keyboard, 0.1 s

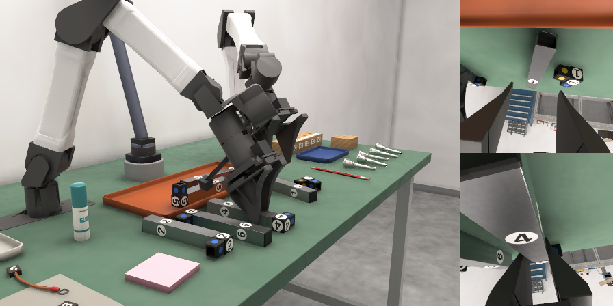R 53 289 758, 50 79 -36, 58 0 81, 24. L 112 231 973, 37 79 -49, 78 2 62, 63. Camera 1103, 0 22 98, 100 -1 0

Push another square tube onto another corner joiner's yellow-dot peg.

R> x10
